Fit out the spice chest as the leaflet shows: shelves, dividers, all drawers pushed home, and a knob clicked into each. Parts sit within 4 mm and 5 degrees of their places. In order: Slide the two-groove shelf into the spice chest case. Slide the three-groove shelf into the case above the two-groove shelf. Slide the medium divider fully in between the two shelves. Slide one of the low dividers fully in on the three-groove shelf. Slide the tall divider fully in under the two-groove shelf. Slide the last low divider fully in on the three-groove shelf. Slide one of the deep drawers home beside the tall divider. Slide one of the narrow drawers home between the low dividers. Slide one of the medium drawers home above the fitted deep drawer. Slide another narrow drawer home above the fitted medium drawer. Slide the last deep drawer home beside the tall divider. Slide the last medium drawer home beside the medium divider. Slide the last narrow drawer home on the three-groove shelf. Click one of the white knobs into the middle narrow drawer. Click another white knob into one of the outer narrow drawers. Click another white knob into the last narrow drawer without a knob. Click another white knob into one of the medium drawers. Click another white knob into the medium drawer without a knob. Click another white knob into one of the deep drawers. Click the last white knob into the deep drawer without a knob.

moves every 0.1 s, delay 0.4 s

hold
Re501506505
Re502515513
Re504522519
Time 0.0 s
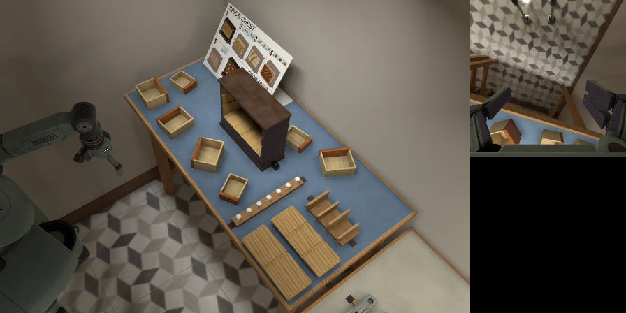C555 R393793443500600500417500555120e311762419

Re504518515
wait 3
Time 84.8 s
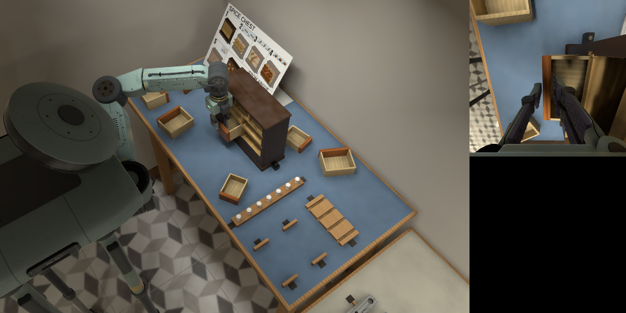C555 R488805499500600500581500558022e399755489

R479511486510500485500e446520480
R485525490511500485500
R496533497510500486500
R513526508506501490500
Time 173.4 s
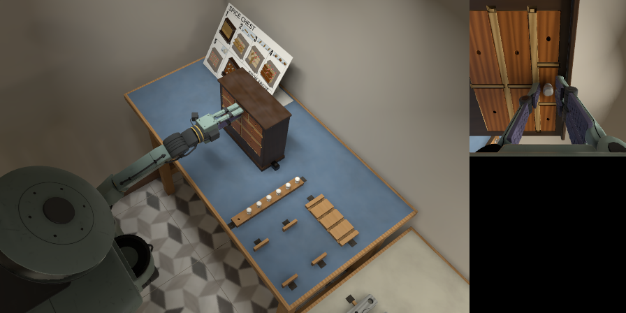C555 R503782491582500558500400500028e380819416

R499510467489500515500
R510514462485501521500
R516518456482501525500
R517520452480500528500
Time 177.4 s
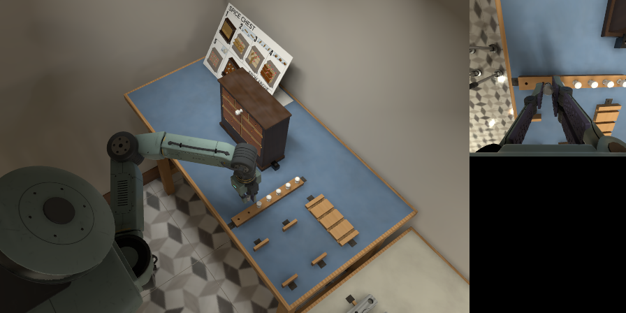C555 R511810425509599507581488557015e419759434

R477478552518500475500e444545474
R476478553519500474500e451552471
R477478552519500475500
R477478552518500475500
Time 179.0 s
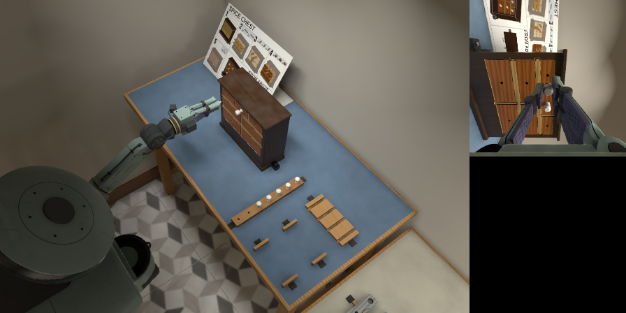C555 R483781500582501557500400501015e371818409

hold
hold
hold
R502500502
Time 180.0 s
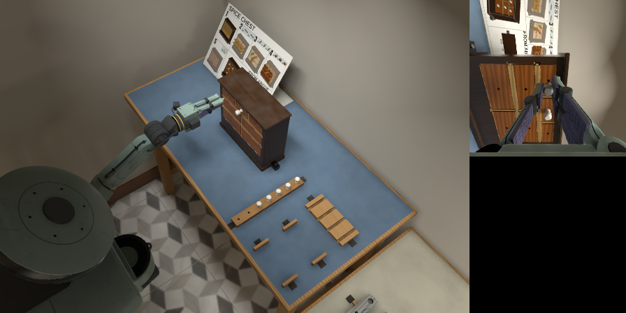C555 R486782504582500558500400501015e374818412

R507500504
R506501504
R505501504
R504500503
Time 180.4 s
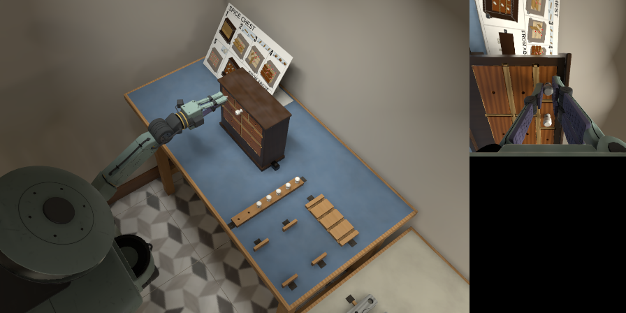C555 R489781506582500558500400500015e377817415

hold
hold
R500501500
hold
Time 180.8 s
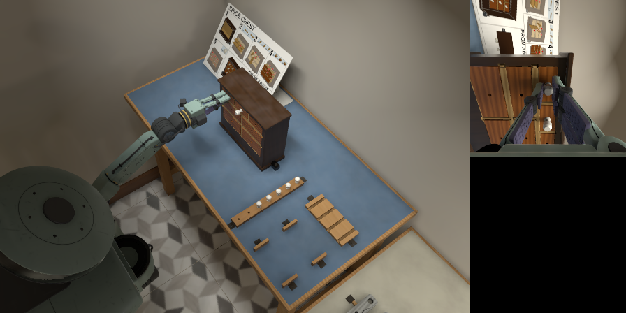C555 R491782507582500558500400500015e379817416

hold
hold
R501500501500500500512
hold
hold
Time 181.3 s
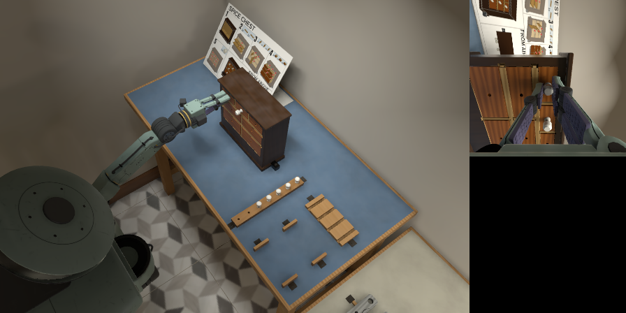C555 R491782507581500558500400500015e379817416

R500500500
R499500499
R491500493
R481500485
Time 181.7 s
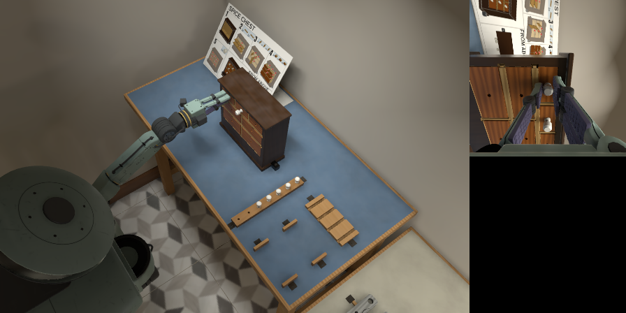C555 R491782507582500558500400500019e379817417

R481503476497500504500
R490506469494501509500
R507510460489501515500
R521514455485501520500e493457510
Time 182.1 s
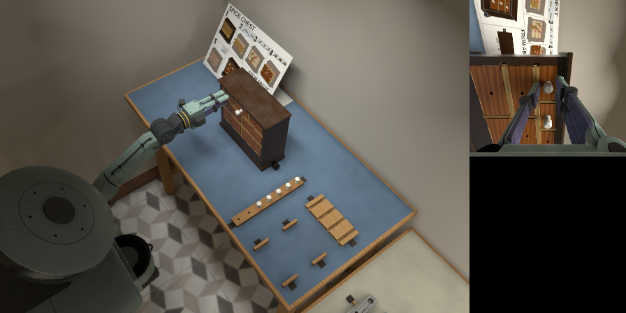C555 R489782506581500558500400500027e378817415

R529518449482500525500e501441520
R530519447481500527500e513432526
R531519445481500528500e525432530
R531518446481501527500e540434530
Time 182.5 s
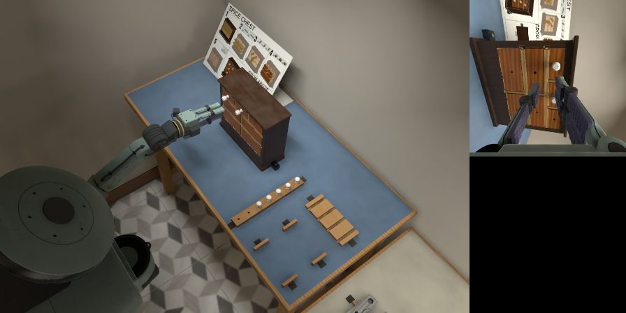C555 R486784494581514557511401509027e371815410

R531519445480501527500e551439529
R531519445480500527500e561445526
R531518445480500527500e570452522
R530517445481501527500
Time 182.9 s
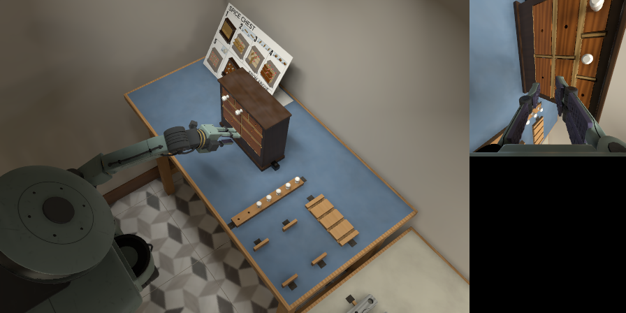C555 R500793468564562546550421536027e375789420

R527515450482501525500
R525514454484500522500
R519517465488500517500e553494503
R513522475491500512500
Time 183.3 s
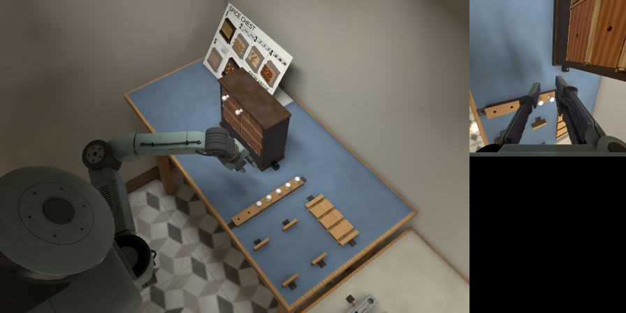C555 R513801445533591523574460553027e400765431

R506526487495500506500
R503529495498500502500
R501520499
hold
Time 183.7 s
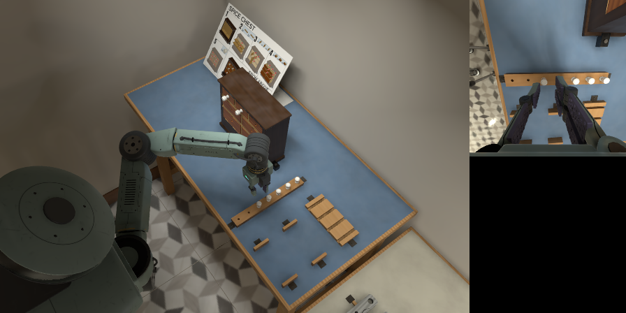C555 R522808427504600503582495558027e428759435

hold
hold
R499507501
R499515501e499504501
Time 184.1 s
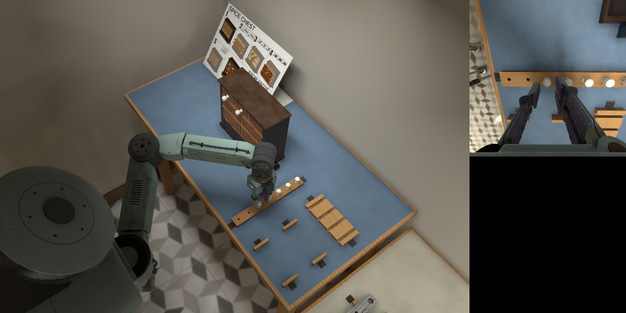C555 R523817425500600500582500558027e434763436

R499520501e499507502
R500518500500500500473e500507502
R500511500
R500504500
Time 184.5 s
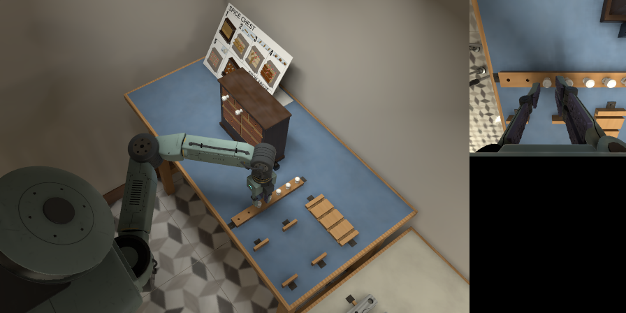C555 R523819425500600500582500558027e433764436

hold
hold
hold
R500498500
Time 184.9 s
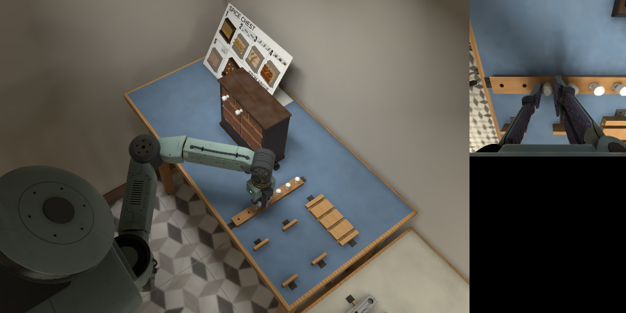C555 R523825425500600500582500558017e433767437

R500487500
R500476500
R499469502501500499500e497485496
R498469505503500496500e489485496
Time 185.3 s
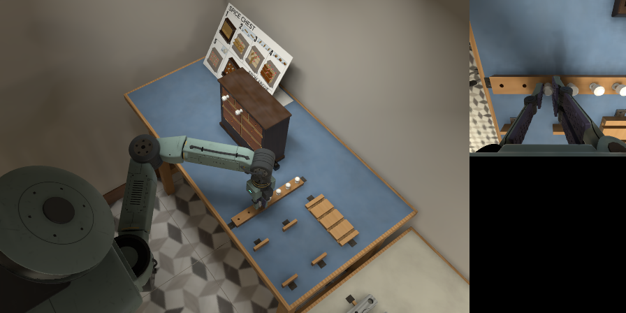C555 R523825425500600500582500558015e433767437

R495475511508500489500e474489496
R492480517512500483500e457495496
R488481523516500477500e443503494
R487478527519500473500e435511491
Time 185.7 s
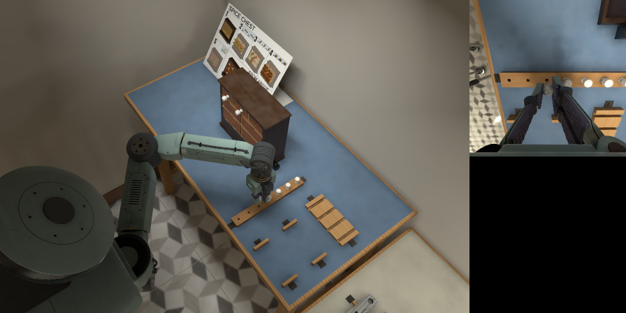C555 R523815426502600501582498558015e433763436

R486476529520500471500e432520487
R485475530521500471500
R484474531522500470500
R485473530522500470500
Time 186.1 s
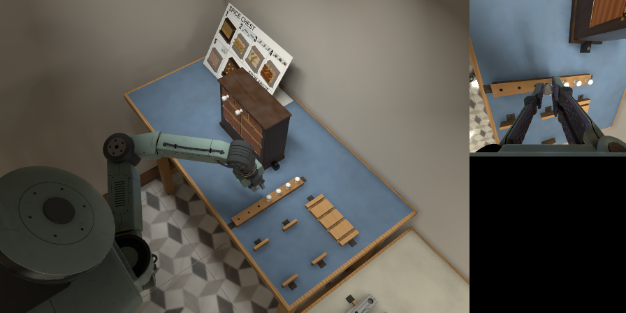C555 R520807432524596517578471555015e416760434

R485473529521500470500
R486475527520500471500
R487478525518500474500
R488481523516500478500
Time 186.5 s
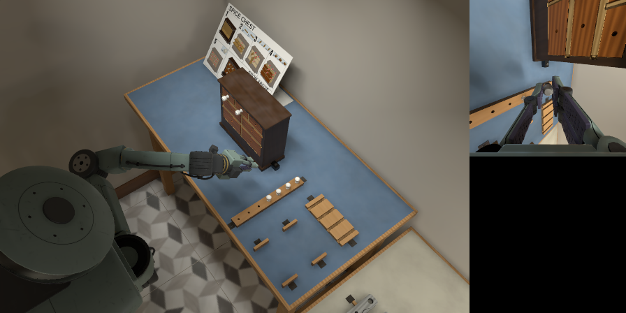C555 R512795446564562545551422536015e388773428

R494487522512500484500
R500494523509500488500
R506500523505500493500
R509503521
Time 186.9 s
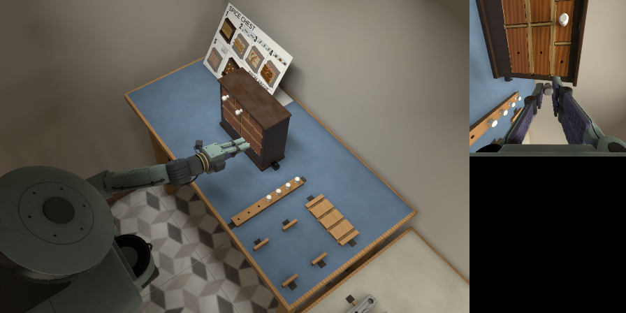C555 R506784457580518557515402511015e373801417

R507502513
hold
hold
hold
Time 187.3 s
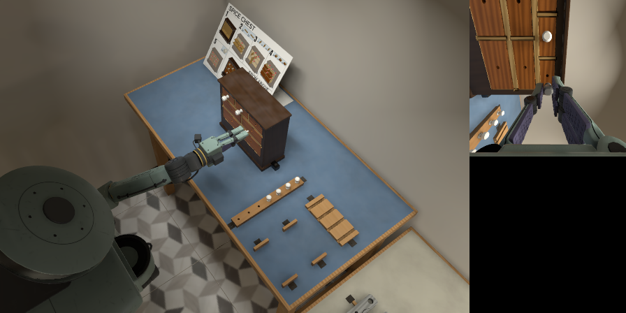C555 R507781467582500557500400499015e375818413

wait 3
R502500501
R506500504
R509500506
R508500506
R507500505
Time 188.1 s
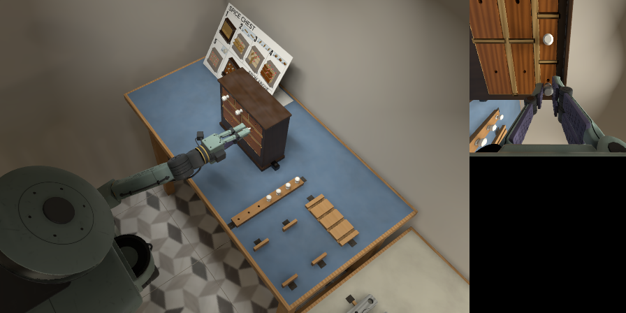C555 R508782469582500557500400500015e377817415

R506500505
R506500505
R506500504
R506500504
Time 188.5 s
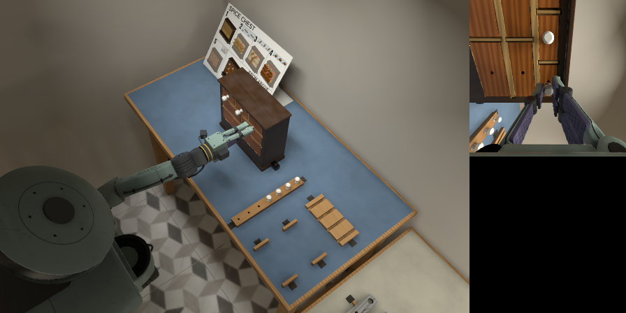C555 R511782471582500557500400500015e380817417

R506500504
R504500503
hold
hold
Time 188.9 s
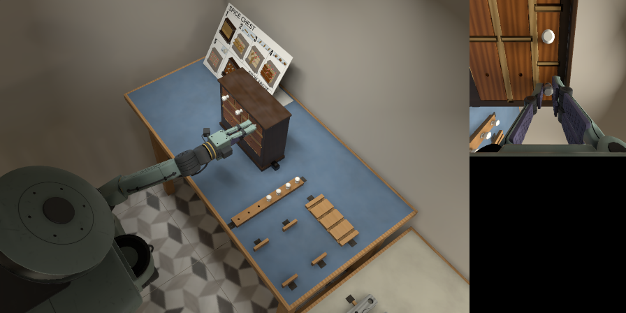C555 R514782473582500557500400500015e382817419

R501501500
hold
hold
hold
R500500500500500500500
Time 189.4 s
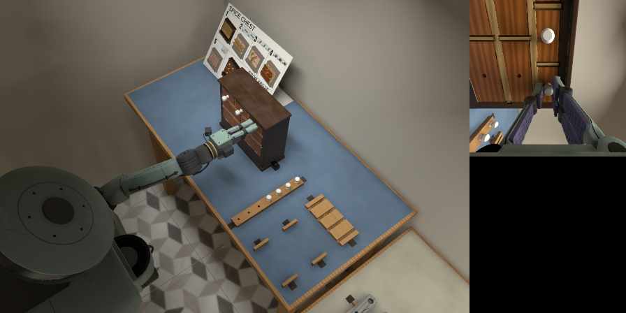C555 R515782474582500557500400500015e384817420

hold
hold
hold
R500500500500500500512
hold
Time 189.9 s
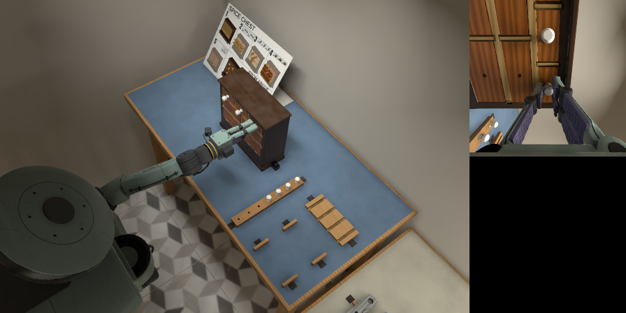C555 R515782473582500558500400499015e384818419

hold
hold
R498500498
R488500491
R479501484499500501500
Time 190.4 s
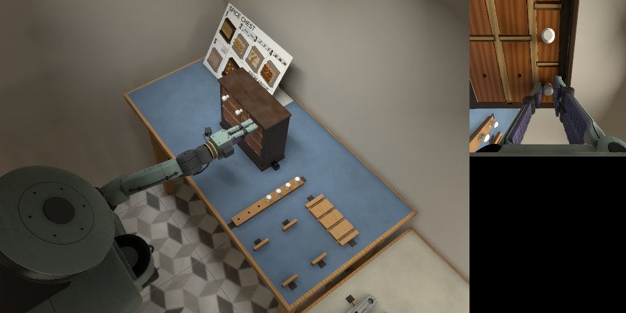C555 R515782473582500558500400499023e384818419

R481502478495500506500
R490506475491500513500
R503511472486500520500
R512514471481500526500
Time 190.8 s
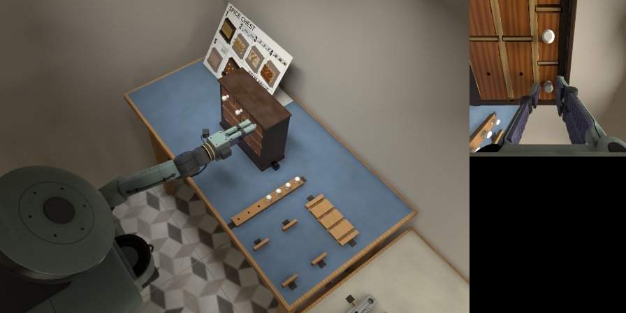C555 R511782471582500558500400500027e382818418

R518516468478500531500
R519517467477500532500
R521519467476500533500e557426521
R523522468476500533500e569443519
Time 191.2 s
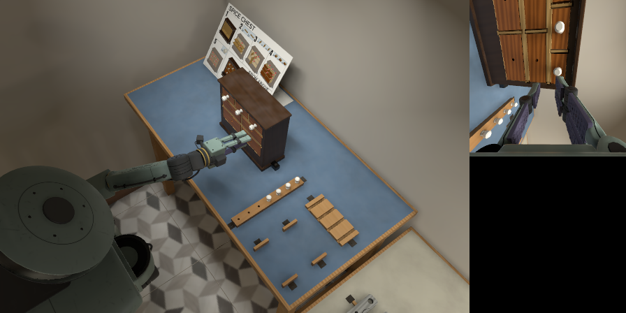C555 R509785460579526556521404515027e374803418

R526525470477500532500e579461517
R528526471477500531500e584476513
R525523475479500528500e579489508
R521522478482501524500e570499504
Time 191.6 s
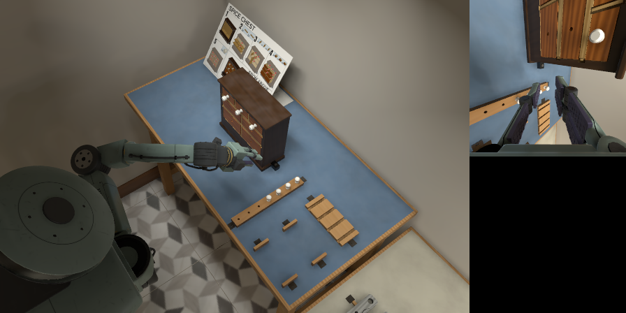C555 R517793447554575539561433543027e392767428

R516524484487500518500e553506502
R510528490492500511500e533510501
R505529495496500506500e516512502
R502526499e505515504
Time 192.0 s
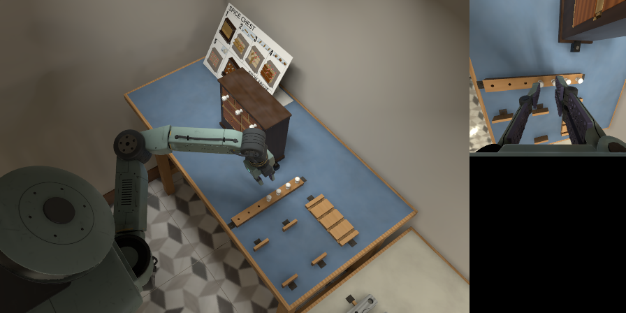C555 R528803435515598510580482557027e425755433

R500516500e500509503
R500505500
hold
hold
